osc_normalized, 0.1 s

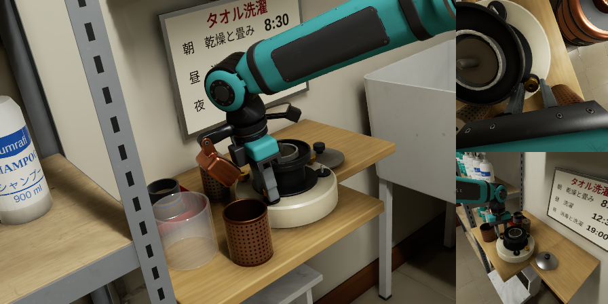R 671 142 76, -5 -13 -99, -95 30 0, 31. Camera 59 667 518, 74 -54 -40, -64 -75 -16

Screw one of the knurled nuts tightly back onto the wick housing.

[-0.004, -0.003, -0.001, 0.005, 0.011, 0.321, 0.27]
